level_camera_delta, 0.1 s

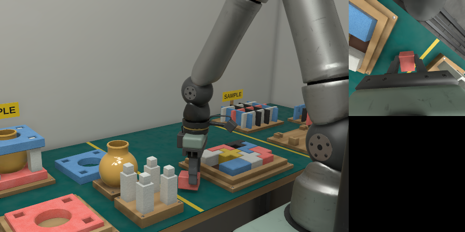R 59 396 863, 0 100 0, -21 0 -98, 40. Base. Camera 440, 1 27 96, 100 -2 0

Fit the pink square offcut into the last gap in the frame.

R519467524500518500499 B500500500
